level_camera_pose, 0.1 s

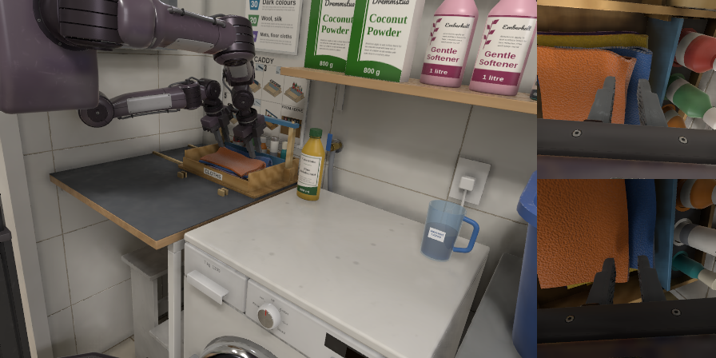R -14 365 1242, 25 92 31, 58 -40 71, 24. L -133 364 1341, 26 92 31, 58 -40 71, 24. Base. Camera 1321, 3 35 94, 100 -8 0
R496591560525592531558460571024 L467591585526592531558460571024 B500500500

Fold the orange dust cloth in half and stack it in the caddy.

R496587559526591532558459570024 L466587584526591531558459570024
